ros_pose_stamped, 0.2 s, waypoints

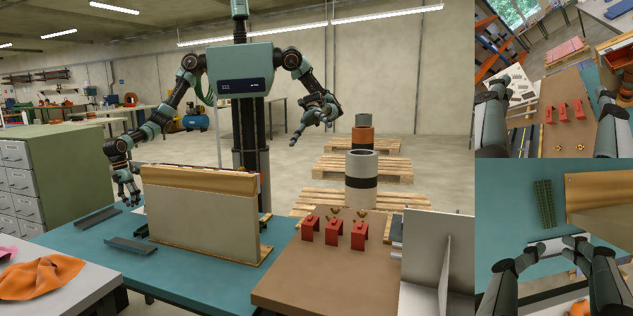R 499 -437 158, 8 19 -98, 40 90 21, 24, tips 0 -21 146, 12 21 146, -12 20 146. L 536 286 426, 91 -14 -39, -34 -78 -52, 126, tips 0 75 145, 12 -74 147, -12 -74 147. Base. Camera 1656 212 614, -96 -16 -23, -15 99 -6
right_pose: {position: {x: 0.4992, y: -0.4367, z: 0.1577}, orientation: {x: 0.205, y: 0.973, z: 0.101, w: 0.021}}
right_gripper: {position: 0.0245}
right_thumb: {thumb_x: 0.0000, thumb_y: -0.0213, thumb_z: 0.1456}
right_index: {index_x: 0.0115, index_y: 0.0206, index_z: 0.1465}
right_middle: {middle_x: -0.0115, middle_y: 0.0199, middle_z: 0.1463}
left_pose: {position: {x: 0.5359, y: 0.2862, z: 0.4265}, orientation: {x: -0.776, y: 0.305, z: -0.539, w: 0.121}}
left_gripper: {position: 0.1261}
left_thumb: {thumb_x: 0.0000, thumb_y: 0.0751, thumb_z: 0.1455}
left_index: {index_x: 0.0115, index_y: -0.0741, index_z: 0.1465}
left_middle: {middle_x: -0.0115, middle_y: -0.0741, middle_z: 0.1465}
base: {forward: 0.0000, left: 0.0000, turn_left: 0.000}

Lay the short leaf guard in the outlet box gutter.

right_pose: {position: {x: 0.4765, y: -0.4198, z: 0.1177}, orientation: {x: 0.196, y: 0.975, z: 0.099, w: 0.022}}
right_gripper: {position: 0.0246}
right_thumb: {thumb_x: 0.0000, thumb_y: -0.0216, thumb_z: 0.1456}
right_index: {index_x: 0.0115, index_y: 0.0209, index_z: 0.1466}
right_middle: {middle_x: -0.0115, middle_y: 0.0202, middle_z: 0.1464}
left_pose: {position: {x: 0.5366, y: 0.2870, z: 0.4261}, orientation: {x: -0.775, y: 0.305, z: -0.539, w: 0.122}}
base: {forward: 0.0003, left: 0.0000, turn_left: -0.001}
